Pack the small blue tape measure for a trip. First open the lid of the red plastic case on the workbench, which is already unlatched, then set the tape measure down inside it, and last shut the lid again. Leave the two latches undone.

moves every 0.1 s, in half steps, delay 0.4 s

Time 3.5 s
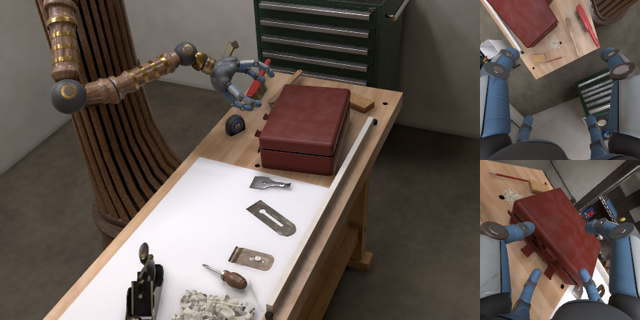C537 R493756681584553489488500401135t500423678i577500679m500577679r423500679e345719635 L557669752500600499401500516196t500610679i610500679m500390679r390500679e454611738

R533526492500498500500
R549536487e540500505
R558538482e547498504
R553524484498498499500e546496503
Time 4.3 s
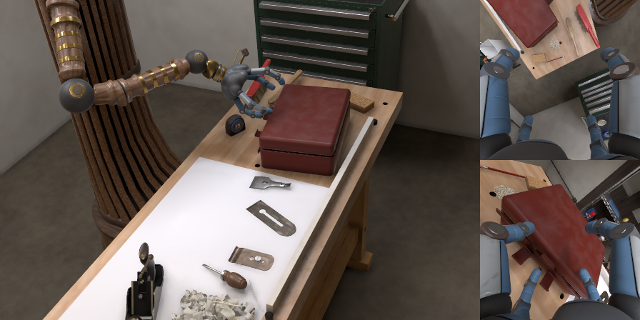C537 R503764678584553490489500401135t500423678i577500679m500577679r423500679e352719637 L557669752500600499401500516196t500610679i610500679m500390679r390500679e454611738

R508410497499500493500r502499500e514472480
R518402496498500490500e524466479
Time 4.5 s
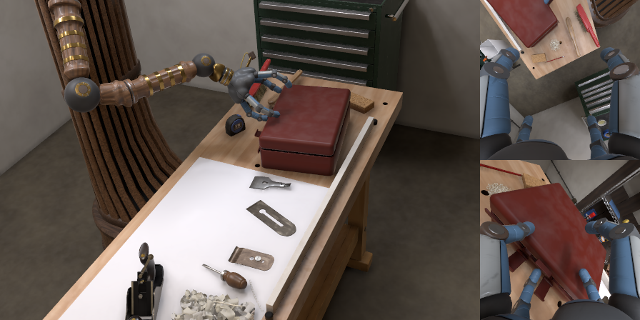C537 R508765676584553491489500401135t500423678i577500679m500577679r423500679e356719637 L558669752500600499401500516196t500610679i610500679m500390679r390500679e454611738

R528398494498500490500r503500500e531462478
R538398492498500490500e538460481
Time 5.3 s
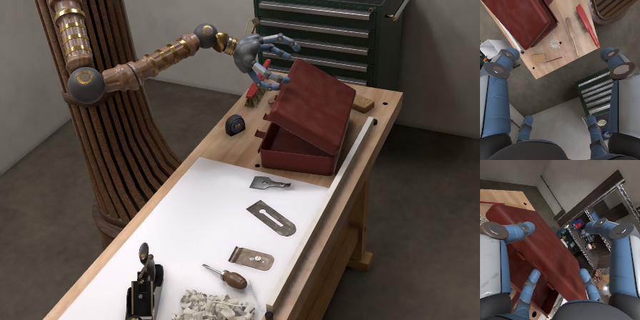C537 R518728673590543490489500401135t500423678i577500679m500577679r421500678e365705628 L557669752500600499401500516196t500610679i610500679m500390679r390500679e454611738

R592460477499500506500r500501500e586426503
R597472477500500513500e594414509
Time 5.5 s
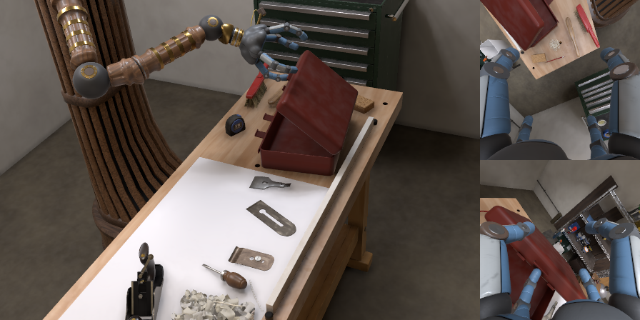C537 R525719670591540490489500401135t500423678i577500679m500577679r424500679e370701627 L557669752500600499401500516196t500610679i610500679m500390679r390500679e454611738

R598480475502500514500r496501500e593416520
R593488475500500513500r493500500e588424529
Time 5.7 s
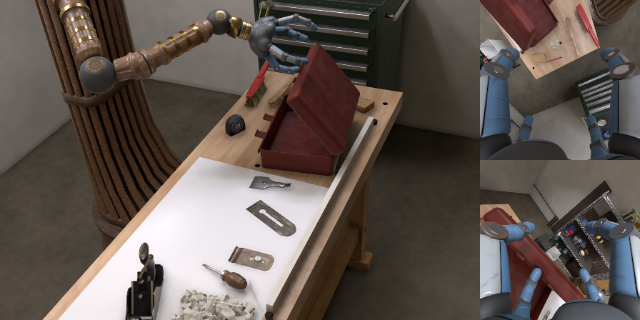C537 R534711667593537490489500401135t500423678i577500679m500577679r425500679e377696627 L557669752500600499401500516196t500610679i610500679m500390679r390500679e454611738

R585494478500500513500r491500500e584436538
R577500480500500513500r488500500e577444543
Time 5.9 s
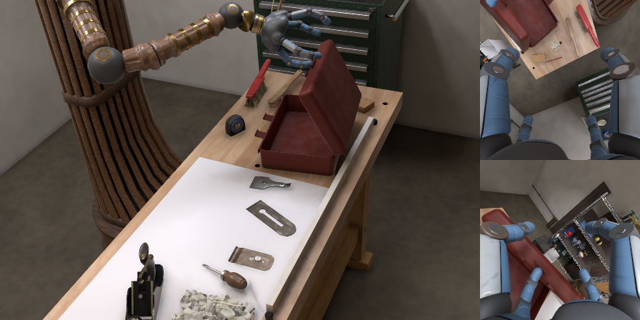C537 R544706664592539490489500401135t500423678i577500679m500577679r428500679e386688626 L557669752500600499401500516196t500610679i610500679m500390679r390500679e454611738

R570502481501500512500r486500500e574452548
R562506484500502509500r486500500e568466552
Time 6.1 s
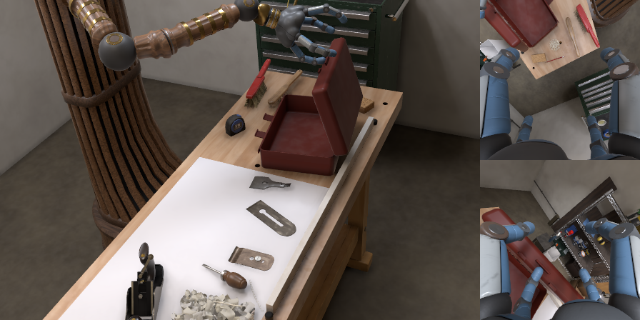C537 R555704661589544491489500401135t500423678i577500679m500577679r431500679e396678628 L557669752500600499401500516196t500610679i610500679m500390679r390500679e454611738

R554510487500502509500r485500500
R542514488500500509500r486500500
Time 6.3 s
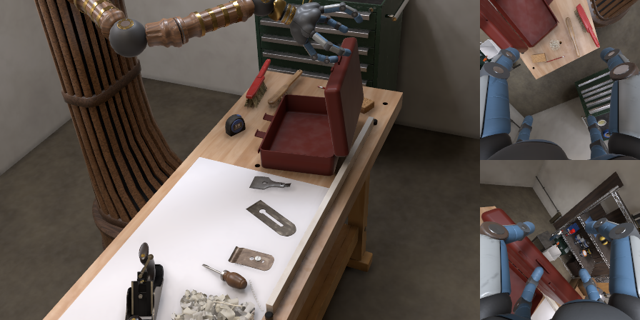C537 R565703658587549491490500401135t500423678i577500679m500577679r431500678e405670631 L557669752500600499401500516196t500610679i610500679m500390679r390500679e454611738

R531514491499500506500r485499500
R515512496r485499499
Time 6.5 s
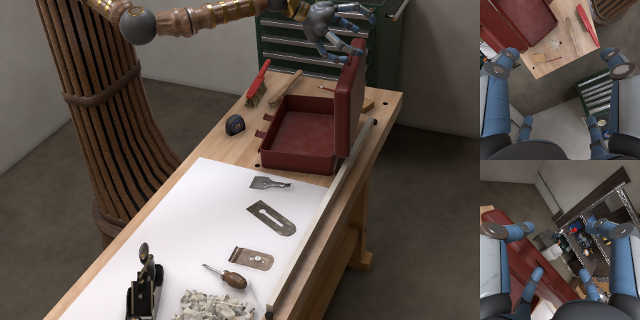C537 R573703656584553491490500401135t500423678i577500679m500577679r429500679e412664636 L557669752500600499401500516196t500610679i610500679m500390679r390500679e454611738

Rr485499499
R496512500r485499499
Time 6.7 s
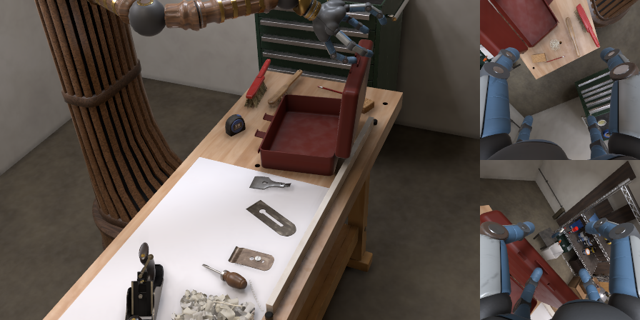C537 R580703654582556491489500401135t500423678i577500679m500577679r428501679e419660641 L557669752500600499401500516196t500610679i610500679m500390679r390500679e454611738

hold
R495510502t500503500i498500500m500498500r494500500
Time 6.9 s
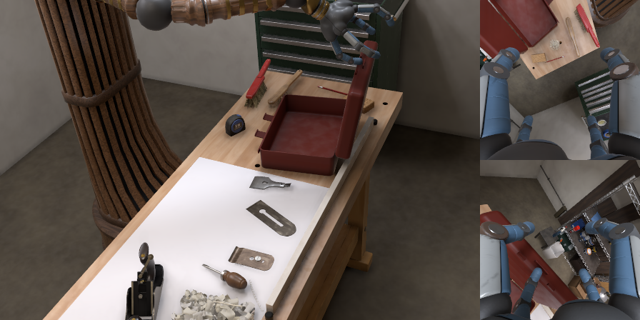C537 R584704653581559492490500401135t500423678i577500679m500577679r426500679e423659645 L557669752500600499401500516196t500610679i610500679m500390679r390500679e454611738

R487494504t500508500i492500500m500492500r506501500
R474476507t500513500i488500500m500488500r511501500e488490485
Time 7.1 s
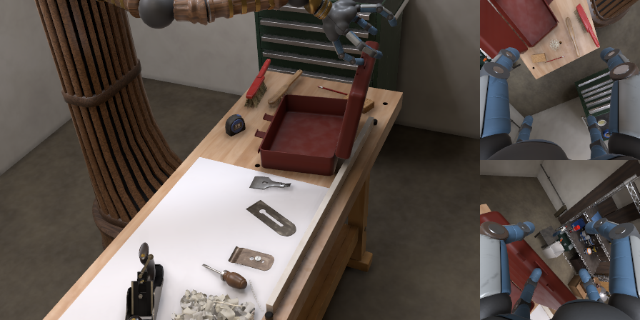C537 R585704652580559491489500401135t500423678i577500679m500577679r425500679e424659646 L557669752500600498401500516196t500610679i610500679m500390679r390500679e454611738

R448478514499496502500t500512500i488500500m500488500e468490466
R420494520499492506500t500510500i489500500m500489500r512500500e456496453
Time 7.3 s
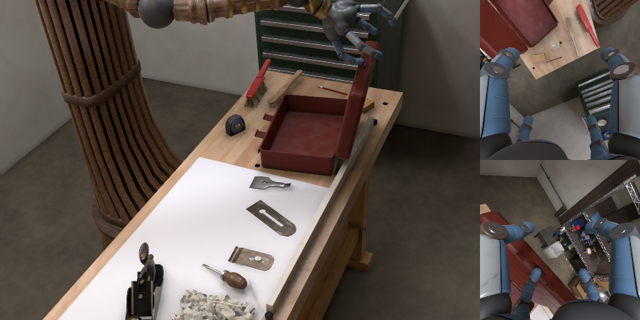C537 R585704652580559491489500401135t500423678i577500679m500577679r424499679e424659646 L557669752500600499401500516196t500610679i610500679m500390679r390500679e454611738

R403514523498488508500t500506500i489500499m500490499r510500499e446506448
R399530523497486510500t500501500i499500500m500499500r501500500e444514452
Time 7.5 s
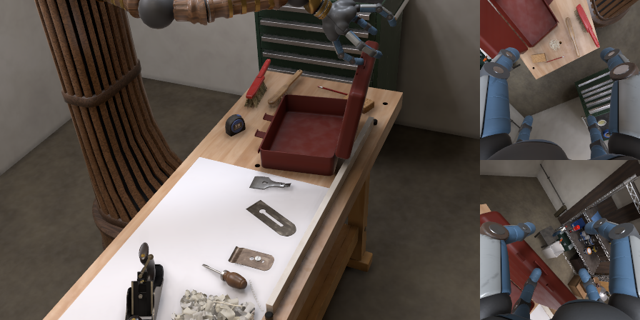C537 R584703652580559491489500401130t500426678i575500679m500575679r424500679e423659645 L557669752500600499401500516196t500610679i610500679m500390679r390500679e454611738

R401542524497486510500t500502500i497500500m500497500r503500500e441520457
R404548526498486513500t500501500i501500500m500500501r500499500e443520462
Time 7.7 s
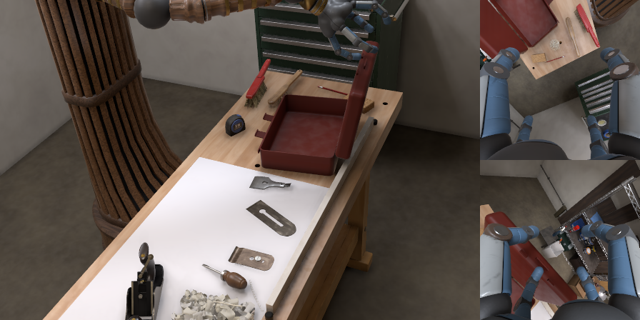C537 R580700654580559492490500400113t500435679i567500679m500567679r433500679e419657641 L558669752500600499401500516196t500610679i610500679m500390679r390500679e454611738

R404550526498486513500t500501500r501500500e445516466
R406554527498484513500e450514470
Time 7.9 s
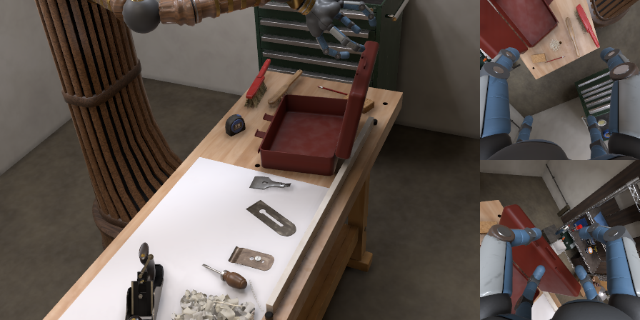C537 R569702656579561494494499400102t500439679i561500679m500561679r439500679e412657634 L557669752500600498401500516196t500610679i610500679m500390679r390500679e454611738

R407554525498484513500e453512474
R407558525497484514500e455512478
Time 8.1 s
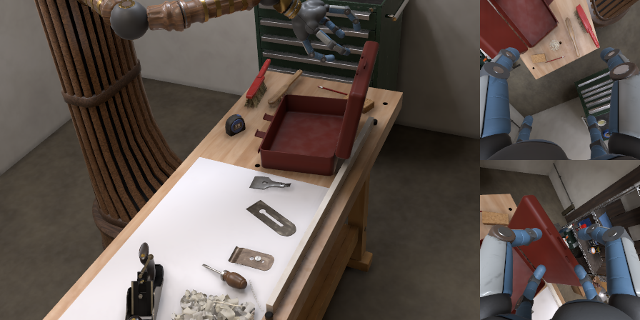C537 R559706659577563497499497400101t500439679i560500679m500560679r439500679e404659629 L557669752500600499401500516196t500610679i610500679m500390679r390500679e454611738

R410560524497484514500e456512480
R410560524497484514500e457514483
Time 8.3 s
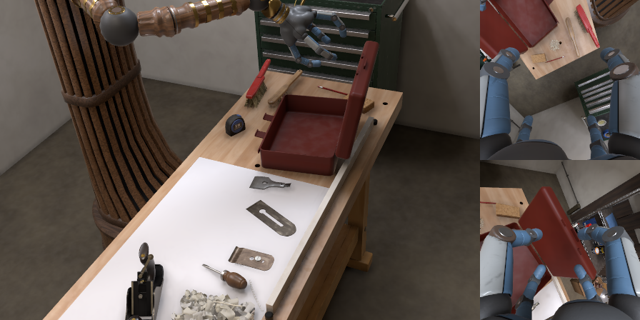C537 R548711662575567501504496400099t500441679i560500678m500559679r440500679e398660625 L557669752500600499401500516196t500610679i610500679m500390679r390500679e454611738

R410560524497482514500e459510484
R409560526498482513500e461506485
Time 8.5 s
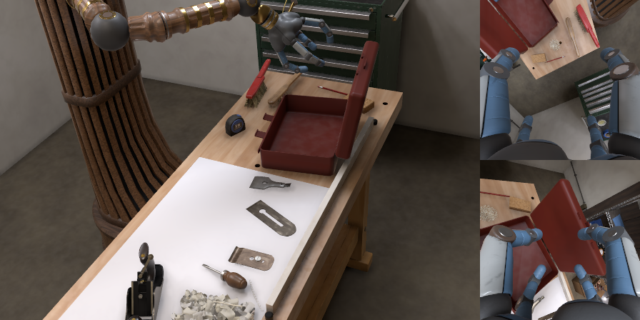C537 R538717664572569504510496401099t500440679i560500678m500560679r440500679e391662621 L557669752500600499401500516196t500610679i610500679m500390679r390500679e454611738

R410560524498484513500e462510487
R410560524497484514500e465508489
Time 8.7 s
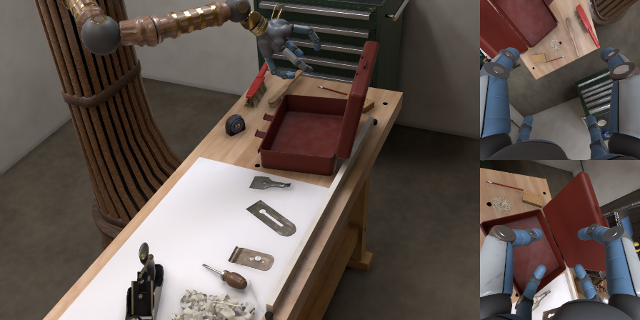C537 R529724667568573507516495401099t500440679i560500678m500560679r440500679e385663619 L557669752500600499401500516196t500610679i610500679m500390679r390500679e454611738

R410560524497484514500e467506490
R411558525496484512500e469504491
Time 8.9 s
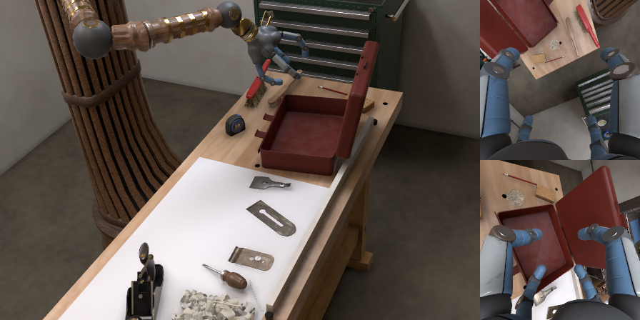C537 R519730669564576511522495403099t500440679i560500678m500559679r440500679e380664617 L557669752500600499401500516196t500610679i610500679m500390679r390500679e454611738

R411558527496484512500
R411556525497484514500
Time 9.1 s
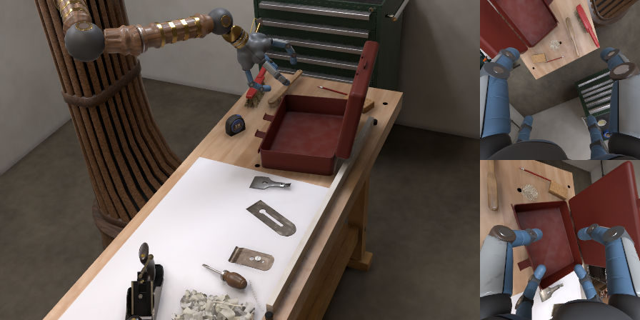C537 R509737672561578514528495404099t500440679i560500678m500559679r440500679e374665615 L557669752500600499401500516196t500610679i610500679m500390679r390500679e454611738

R411556525497484514500e476502495
R412558523498484513500e478500495
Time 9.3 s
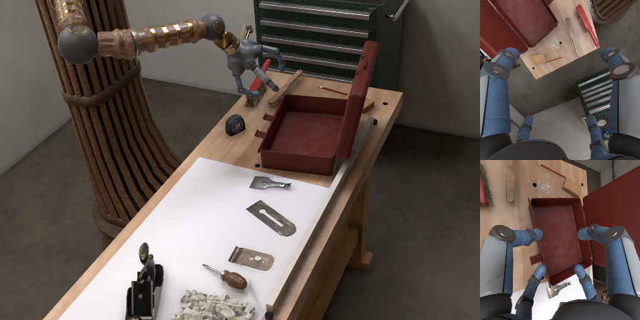C537 R499743674556581516534495406099t500440679i560500678m500559679r440500679e370666614 L557669752500600499401500516196t500610679i610500679m500390679r390500679e454611738

R414556524498486513500e478502495
R417552523496486512500
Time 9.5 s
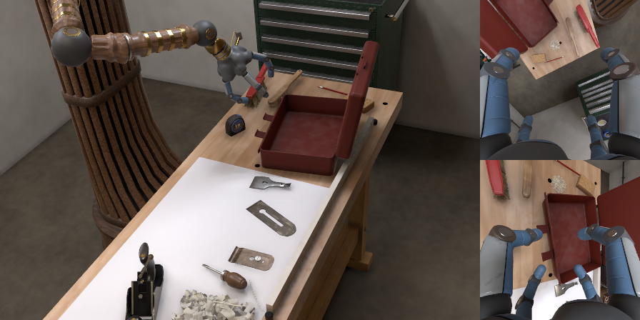C537 R489750677552584518540495408099t500440679i560500678m500559679r440500679e365667613 L557669752500600499401500516196t500610679i610500679m500390679r390500679e454611738

R435542519497488510500
R455530513498492508500
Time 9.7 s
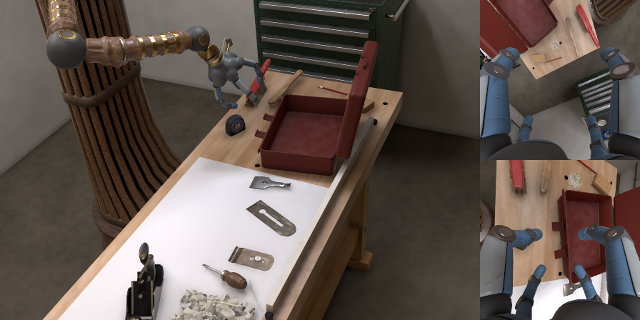C537 R479756680547586520545497411099t500440679i560500678m500559679r440500679e362668612 L557669752500600499401500516196t500610679i610500679m500390679r390500679e454611738

R473516509499496506500
R486508506
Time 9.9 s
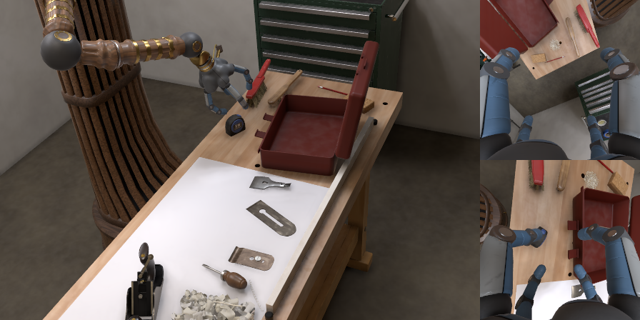C537 R470763682542588522550498413099t500440679i560500678m500559679r440500679e358668611 L557669752500600499401500516196t500610679i610500679m500390679r390500679e454611738

R493502505499498502500
hold
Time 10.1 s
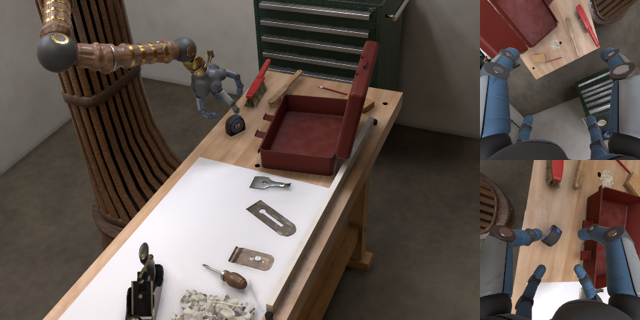C537 R462768684538590523554499416099t500440679i560500678m500559679r440500679e355670611 L557669752500600499401500516196t500610679i610500679m500390679r390500679e454611738

hold
hold
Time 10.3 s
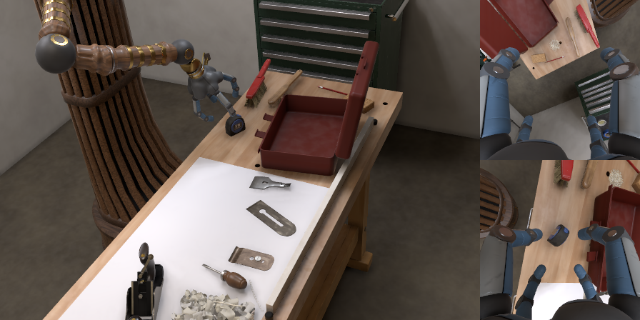C537 R459770685536590523556500417099t500440679i560500678m500559679r440500679e355670611 L557669752500600499401500516196t500610679i610500679m500390679r390500679e454611738

R504514506t500504500i496500500m500494499r505500500e516504504
R513534511500498500500
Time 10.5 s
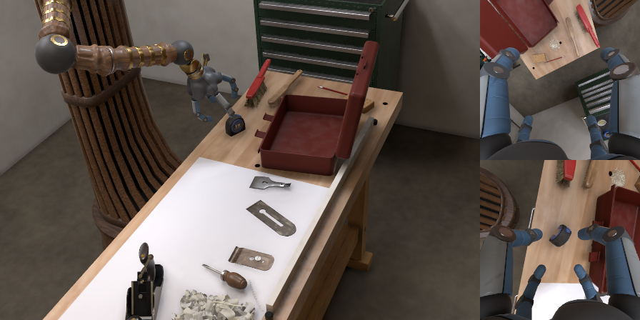C537 R458771685535591524556500417099t500440679i560500678m500559679r440500679e355670611 L557669752500600499401500516196t500610679i610500679m500390679r390500679e454611738

R521552517t500504500i496500500r505500500
R524562519500498500500t500504500i496500500m500497500r504500500
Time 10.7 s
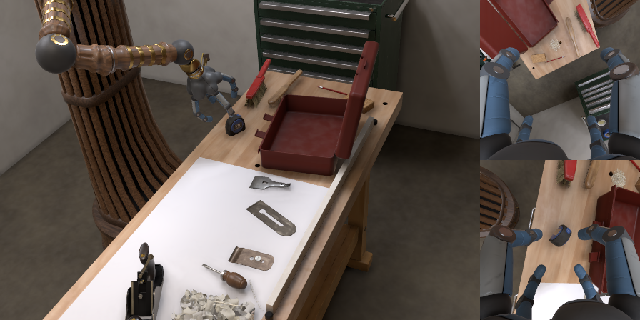C537 R458771685535591523556500417099t500440679i560500678m500559679r440500679e355670611 L557669752500600499401500516196t500610679i610500679m500390679r390500679e454611738

R522562518i496500500m500496500r504500500e535542520
R519552516498498499500t500511497i484500496m500484496r516500496
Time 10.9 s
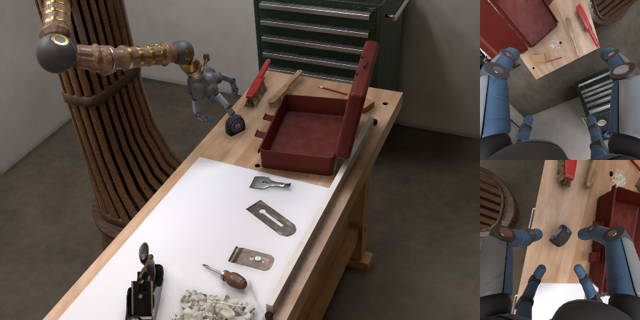C537 R458772685535591523556500417098t500441679i559500678m500559679r441500679e356670611 L557669752500600499401500516196t500610679i610500679m500390679r390500679e454611738

R513536513t500501500i499500500m500498500r502500500
R507522508t500498501i502500501m500504501r497500501
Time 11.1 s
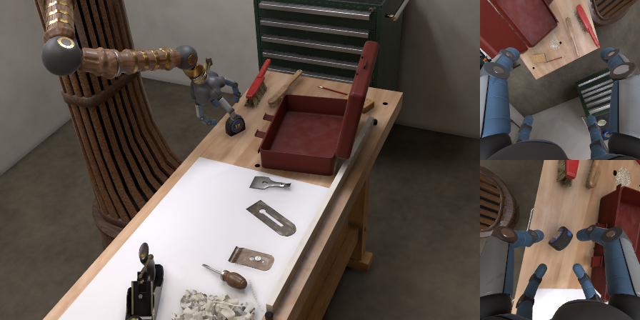C537 R461778687534591524557500418091t500444679i557500678m500554678r445500679e359674613 L557669752500600499401500516196t500610679i610500679m500390679r390500679e454611738

R501510507
hold
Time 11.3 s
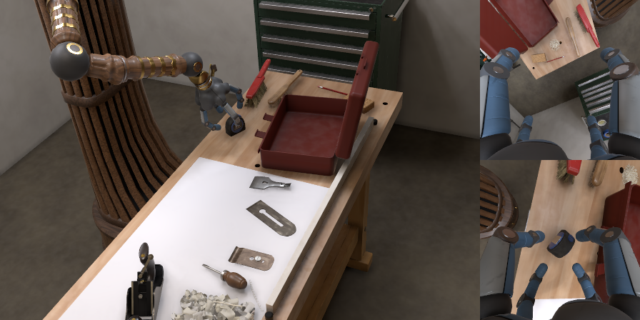C537 R464785689534591525558501418086t500447679i554500678m500553678r447500679e362679615 L557669752500600499401500516196t500610679i610500679m500390679r390500679e454611738

R499498502500500500500
hold
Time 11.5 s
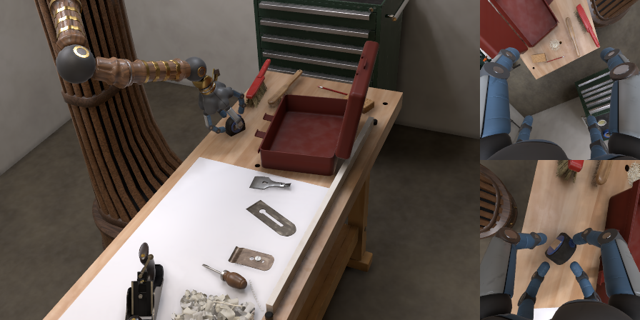C537 R466789690534591524558500419073t500452677i546500677m500544677r455500677e365682617 L557669752500600499401500516196t500610679i610500679m500390679r390500679e454611738

hold
Rt500503500i498500500m500498500r503500500
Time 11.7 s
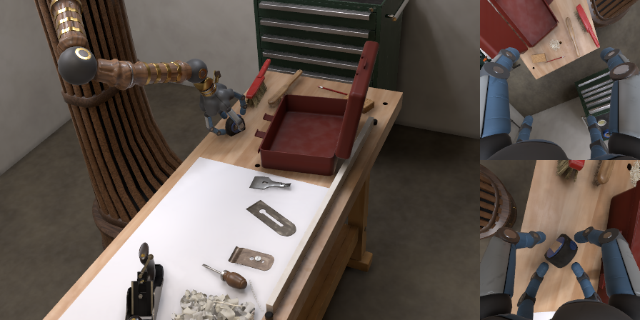C537 R466791690534591524558500419084t500448679i552500678m500551678r449500679e365684617 L557669752500600499401500516196t500610679i610500679m500390679r390500679e454611738

Rt500509500i492500500m500492500r509500500
Rt500512500i488500500m500488500r512500500
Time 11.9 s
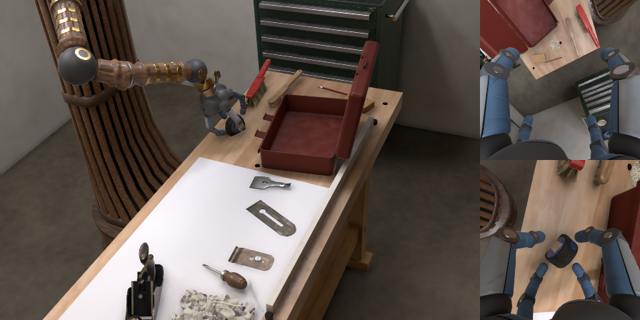C537 R466791690534591524558500419086t500447679i552500679m500553679r448500679e365684617 L557669752500600499401500516196t500610679i610500679m500390679r390500679e454611738

Rt500512500i488500500m500488500r513500500
Rt500512500i488500500m500488500r513500500
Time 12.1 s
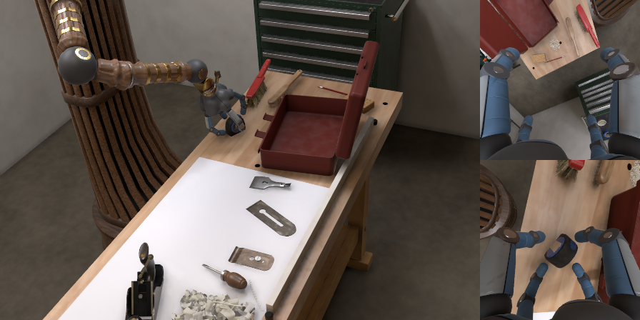C537 R466791690534591524558500419086t500447679i553500679m500553679r448500679e365684617 L557669752500600499401500516196t500610679i610500679m500390679r390500679e454611738

Rt500512500i501500500m500488500r501500500
R498500504t500512500i501500499m500488500
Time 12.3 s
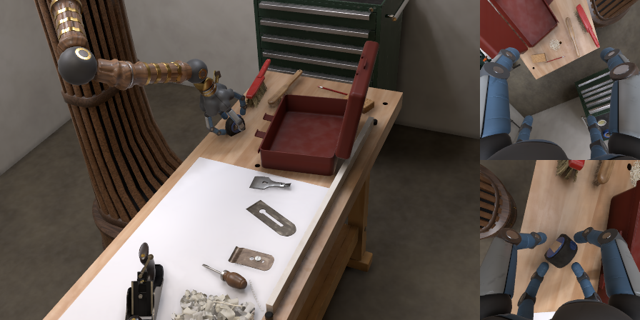C537 R466791690534591524558500419076t500453679i548500679m500548679r452500679e365684617 L557669752500600499401500516196t500610679i610500679m500390679r390500679e454611738

Rt500512500m500488500
Rt500506500m500493500
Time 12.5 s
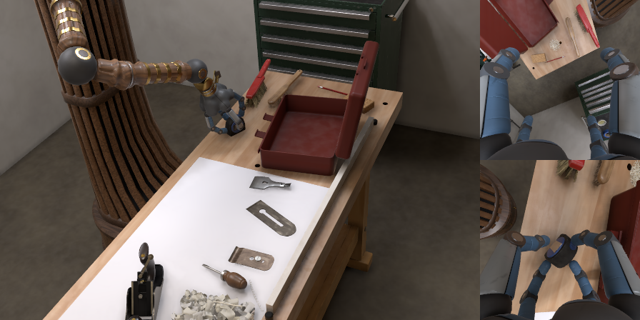C537 R466791690534591524558500419061t500461679i543500679m500541679r458500680e365684617 L557669752500600499401500516196t500610679i610500679m500390679r390500679e454611738

Rt500504500m500494500
Rt500503498i493500498m500494497r507500498
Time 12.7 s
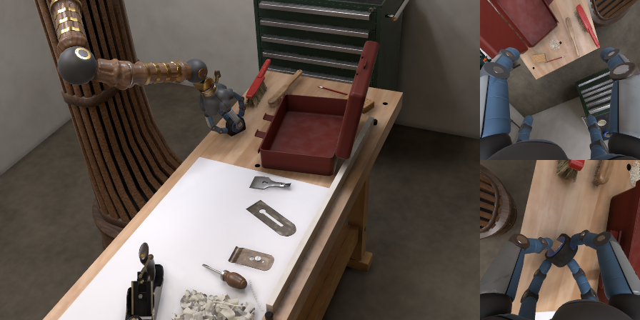C537 R466791690534591524558500419046t500469679i544500680m500534679r459500680e365684617 L557669752500600499401500516196t500610679i610500679m500390679r390500679e454611738

Rt500514492i477500491m500479488r524500490
Rt500524484i462500481m500465476r538500480
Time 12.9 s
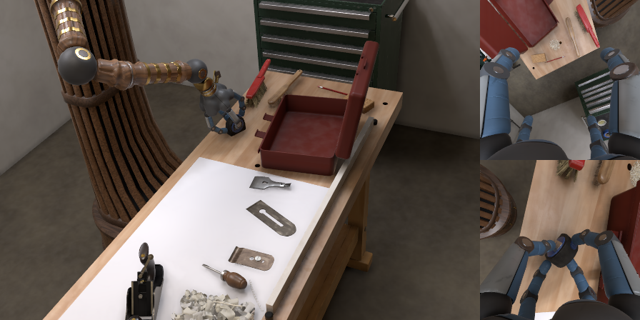C537 R466791690534591524558500419032t500476679i545500679m500528679r459500680e365684617 L557669752500600499401500516196t500610679i610500679m500390679r390500679e454611738

Rt500522486i465500483m500468479r535500482
Rt500520488i467500485m500470481r533500484
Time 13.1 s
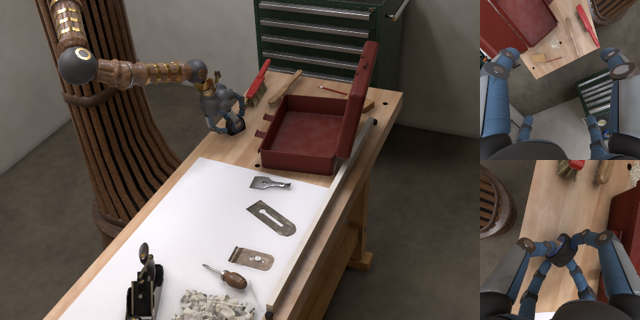C537 R466791690534591524558500419030t500477679i545500679m500526680r459500679e365684617 L557669752500600499401500516196t500610679i610500679m500390679r390500679e454611738

Rt500523486i463500482m500466477r537500481
R499494502t500525483i459500478m500462473r540500477
R499482502t500527482i458500477m501461471r542500475
R498464504
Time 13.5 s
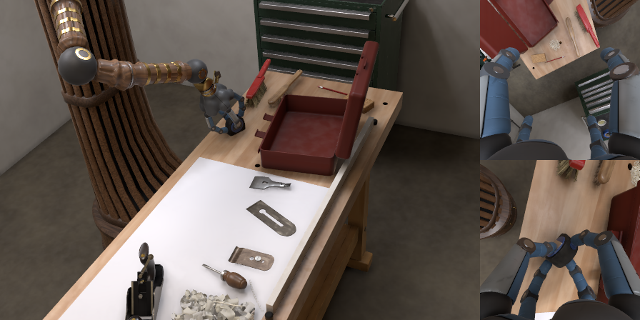C537 R466791690534591524558500419025t500479677i542500678m500524678r462500678e365684617 L557669752500600499401500516196t500610679i610500679m500390679r390500679e454611738

R498438504t500526483m501461472e504458487
R498416504e505446485
R499410502e504442484
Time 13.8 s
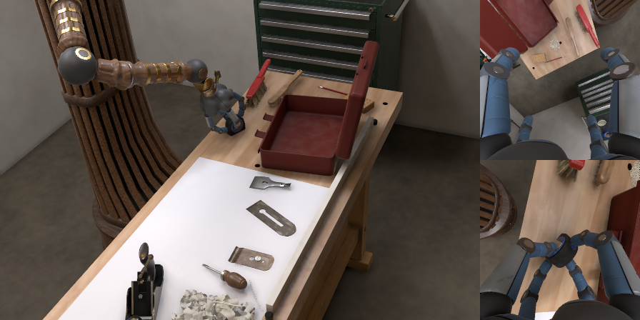C537 R466791690534591524558500419025t500479677i542500678m500524678r462500678e365684617 L557669752500600499401500516196t500610679i610500679m500390679r390500679e454611738

R498418504e504446487
R500438504
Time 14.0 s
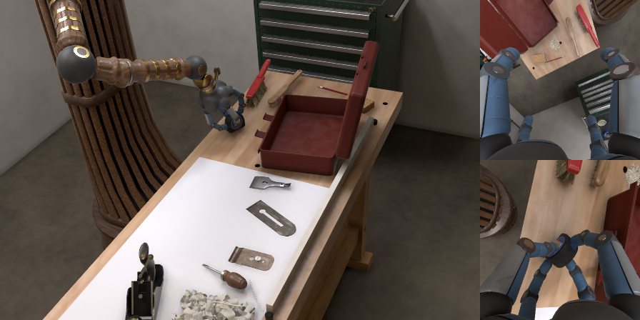C537 R466786690534591524558500419025t500479677i542500678m500524678r462500678e365682617 L557669752500600499401500516196t500610679i610500679m500390679r390500679e454611738

R501460503
R501480503
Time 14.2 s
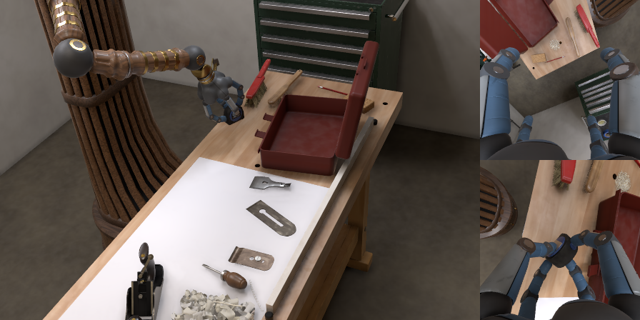C537 R466776690534591524558500419025t500479677i542500678m500524678r462500678e365676615 L557669752500600499401500516196t500610679i610500679m500390679r390500679e454611738

hold
hold
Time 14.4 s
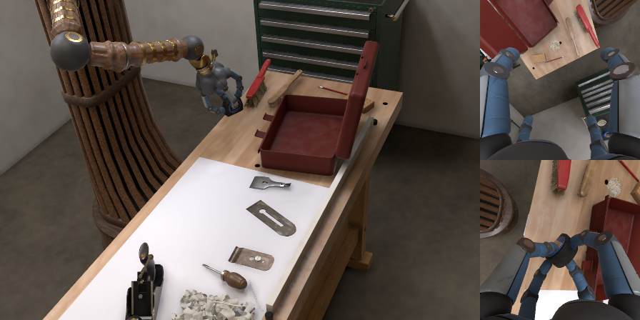C537 R466768690534591524558500419025t500479677i542500678m500524678r462500678e364670613 L557669752500600499401500516196t500610679i610500679m500390679r390500679e454611738

hold
hold
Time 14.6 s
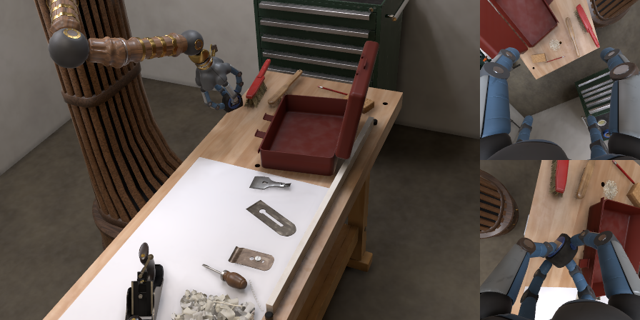C537 R466765690534591524558500419025t500479677i542500678m500524678r462500678e364667612 L557669752500600499401500516196t500610679i610500679m500390679r390500679e454611738

R518496496500508500500
R544496488500516500500e527510509
R568496480500524500500e542512514
